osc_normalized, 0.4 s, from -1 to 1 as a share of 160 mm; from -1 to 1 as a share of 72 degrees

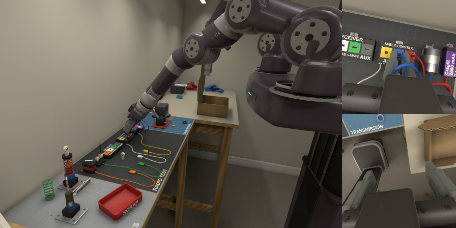R 322 -443 1152, 1 -1 -100, 0 -100 1, 94. L 614 -72 921, 57 1 -82, 0 -100 -1, 10. Base. Camera 223 664 1281, 24 -91 -33, -96 -27 4

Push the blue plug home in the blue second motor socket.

[0.000, 0.000, 0.000, 0.000, 0.000, 0.000, -1.00, 0.007, 0.001, -0.020, -0.005, -0.003, 0.002, 1.00, 0.000, 0.000, 0.000]
